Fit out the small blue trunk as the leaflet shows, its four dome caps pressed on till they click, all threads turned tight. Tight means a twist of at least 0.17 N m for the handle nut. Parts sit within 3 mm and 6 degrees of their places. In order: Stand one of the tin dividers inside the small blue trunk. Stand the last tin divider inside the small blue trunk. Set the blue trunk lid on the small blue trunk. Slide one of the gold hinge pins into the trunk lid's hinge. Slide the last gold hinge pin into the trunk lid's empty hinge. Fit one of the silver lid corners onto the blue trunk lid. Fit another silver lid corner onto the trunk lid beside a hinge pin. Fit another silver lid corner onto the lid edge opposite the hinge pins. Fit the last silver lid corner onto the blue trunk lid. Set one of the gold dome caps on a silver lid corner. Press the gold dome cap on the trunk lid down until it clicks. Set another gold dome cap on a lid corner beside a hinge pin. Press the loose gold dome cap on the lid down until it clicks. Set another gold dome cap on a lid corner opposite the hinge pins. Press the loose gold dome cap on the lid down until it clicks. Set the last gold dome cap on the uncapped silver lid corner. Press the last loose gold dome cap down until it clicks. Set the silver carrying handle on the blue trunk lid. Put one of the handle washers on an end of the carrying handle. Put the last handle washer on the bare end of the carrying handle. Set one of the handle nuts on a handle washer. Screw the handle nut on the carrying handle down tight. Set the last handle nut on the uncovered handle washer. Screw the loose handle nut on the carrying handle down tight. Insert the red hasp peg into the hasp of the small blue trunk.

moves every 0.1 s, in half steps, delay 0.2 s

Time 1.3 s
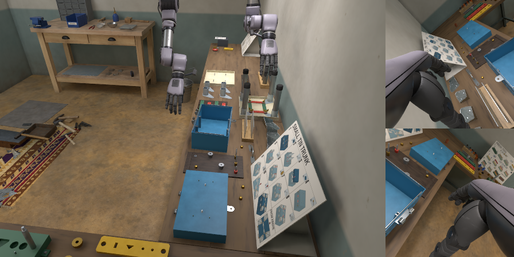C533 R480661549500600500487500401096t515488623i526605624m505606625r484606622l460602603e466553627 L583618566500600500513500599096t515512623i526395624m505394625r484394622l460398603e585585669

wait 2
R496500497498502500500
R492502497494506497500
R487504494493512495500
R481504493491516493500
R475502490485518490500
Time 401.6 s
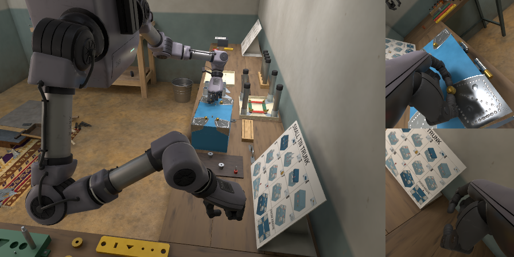C533 R518638365503600500598497522010t515528609i522564609m505544574r489540566l473537559e417619360 L523670577500600500519499598007t515471608i522441609m505456567r488459560l473461554e460594574

Lm500500505r500501504l500501504
L500492500t500499500i500499500m500500504r500501504
L500486502m500500503
L498484502l500500501
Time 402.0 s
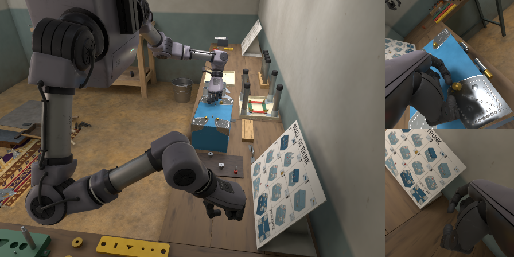C533 R518638365503600500598497522010t515528609i522564609m505544574r489540566l473537559e417619360 L523669576500600500519500598010t515471608i522437609m505456572r489460564l473462558e460594574

L498484502
L500490500
hold
hold
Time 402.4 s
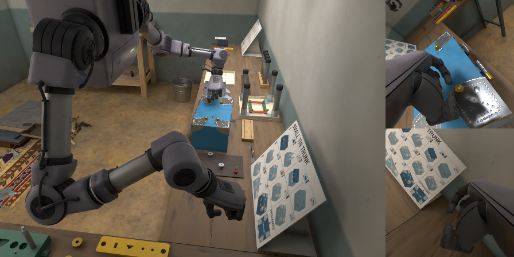C533 R518638365503600500598497522010t515528609i522564609m505544574r489540566l473537559e417619360 L523666577500600501519499598010t515471608i522436609m505457574r489460566l473462559e459591576

Lt500498500i500501500
Lt500495500i499505500
hold
Li499505500
Lt500498500i499505500
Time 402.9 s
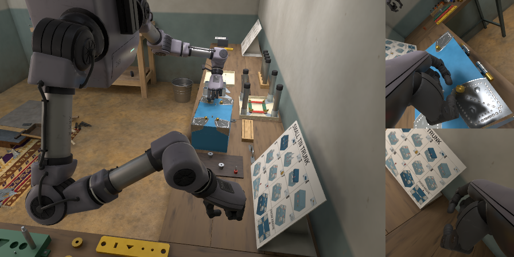C533 R518638365503600500598497522010t515528609i522564609m505544574r489540566l473537559e417619360 L523666577500600500519500598005t515468608i522439610m505457574r489460566l473462559e459591576

Lt500498500i499505500
Lt500497500i500505500
Lt500496500i500505500
Lt500496500i500504500
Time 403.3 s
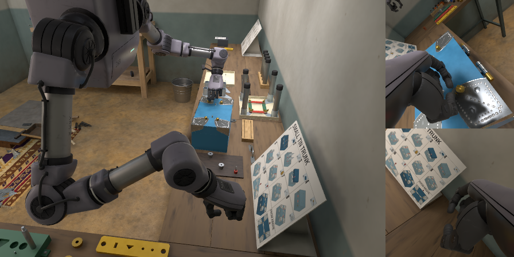C533 R518638365503600500598497522010t515528609i522564609m505544574r489540566l473537559e417619360 L523666577500600500519500598000t515465608i522445610m505457574r489460566l473462559e459591576

Lt500496500
Lt500496500
L500502500t500495500
L500506500t501498498i500503498
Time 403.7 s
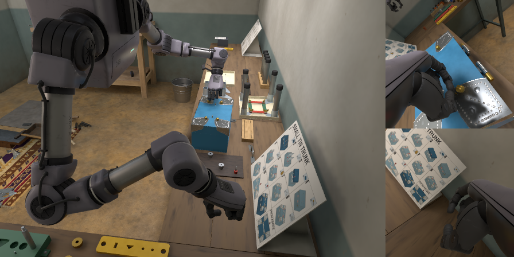C533 R518638365503600500598497522010t515528609i522564609m505544574r489540566l473537559e417619360 L523666577500600500519500598000t515461609i521449610m505457574r489460566l473462559e459591576

L500512500t501498498i500504498m500500497r500499498l500500498
L500514500r500500497
L500512500m500500497r500500497l500500497
L500512500m500500497r500500497
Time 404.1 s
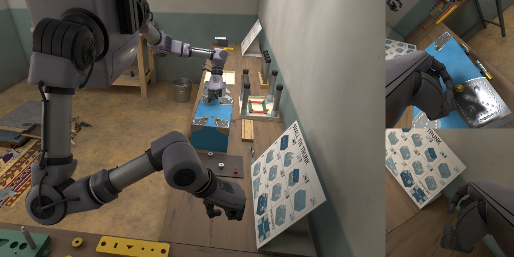C533 R518638365503600500598497522010t515528609i522564609m505544574r489540566l473537559e417619360 L523668577500600500519500598000t515460608i521450609m505456573r489460565l473462558e460593575

L500508500r500499498l500499498
L500502500m500500498
L500490500
L500480500i500502499
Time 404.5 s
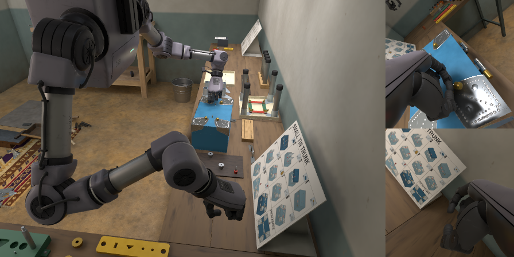C533 R518638365503600500598497522010t515528609i522564609m505544574r489540566l473537559e417619360 L523669577500600500519500598000t515460608i521451609m505456569r489459561l473462555e460594574

L500482502t500498499
Li500502499
hold
hold
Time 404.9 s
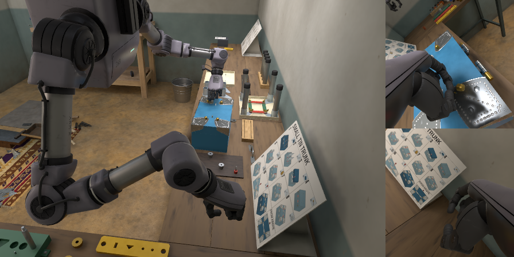C533 R518638365503600500598497522010t515528609i522564609m505544574r489540566l473537559e417619360 L523666577500600501519499598000t515460608i521450609m505456568r489459561l473461555e459591576

Li500501499
Lt500502499i500497499m500500501r500500501l500501501
Lt500508500i501489500m500500504r500501503l500501503
Lt500512502i501485501m500500505r500501505l500501504
Lt500510501i501488501m500500504
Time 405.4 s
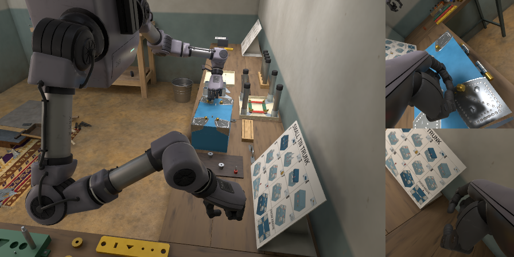C533 R518638365503600500598497522010t515528609i522564609m505544574r489540566l473537559e417619360 L523666577500600500519500598000t515463608i521446609m505457570r489459562l473462556e459591576

Lt501505500
Li500499500m500500501
hold
hold
L500508500
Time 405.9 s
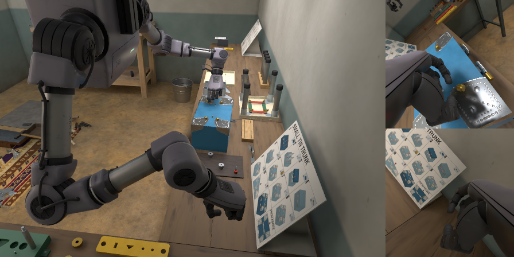C533 R518638365503600500598497522010t515528609i522564609m505544574r489540566l473537559e417619360 L523666577500600500519500598011t516472608i523435610m505457574r489460566l473462559e459591576

L500514500
L500516498
L500516498
L500510500
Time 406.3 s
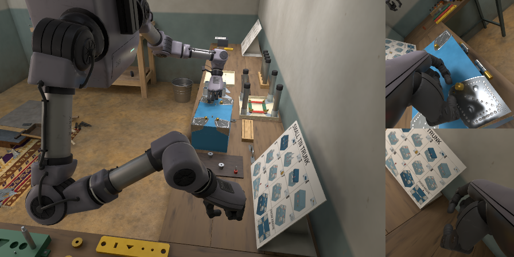C533 R518638365503600500598497522010t515528609i522564609m505544574r489540566l473537559e417619360 L523669577500600500519500598011t516472608i522435610m505457574r489460566l473462559e460593574

L500504500
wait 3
Rt500498504i500504506
Rt500487512i501517514
Rt500475515i503531515
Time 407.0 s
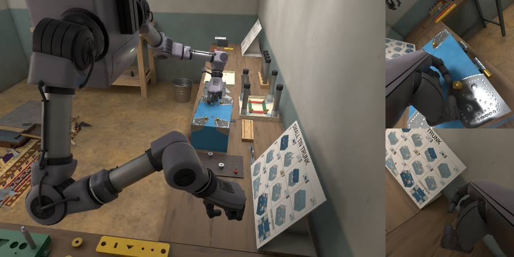C533 R518638365503600500598497522011t515528609i522564610m505544574r489540566l473537559e417619360 L523670577500600500519500598011t516472608i522435610m505457574r489460566l473462559e461594574

Rt500465509i503531508
Ri502522501
hold
Rt500495499
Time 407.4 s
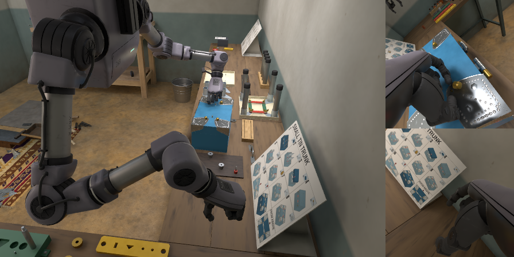C533 R518638365503600500598497522058t515498624i525598626m505544574r489540566l473537559e417619360 L523670577500600500519500598011t516472608i522435610m505457574r489460566l473462559e461594574

Rt500497500i500501500
hold
hold
hold
